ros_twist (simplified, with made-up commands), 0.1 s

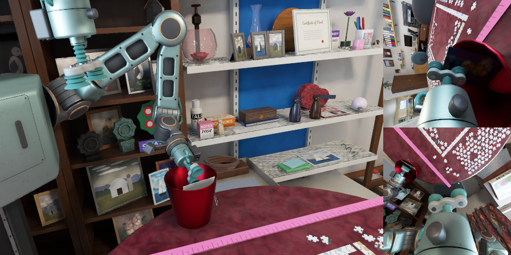R 455 8 444, 3 5 -100, 29 -96 -4, 40. L 471 275 144, 76 -49 -43, -36 23 -90, 40. Camera 761 -249 504, -46 82 -34, 88 47 -6

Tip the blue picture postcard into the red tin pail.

right_twist: {linear: {x: 0.000, y: 0.000, z: 0.000}, angular: {x: 0.00, y: 0.00, z: 0.00}}
right_gripper: {position: 0.040}
left_twist: {linear: {x: -0.041, y: 0.026, z: 0.166}, angular: {x: 0.19, y: 0.29, z: -0.01}}
left_gripper: {position: 0.040}
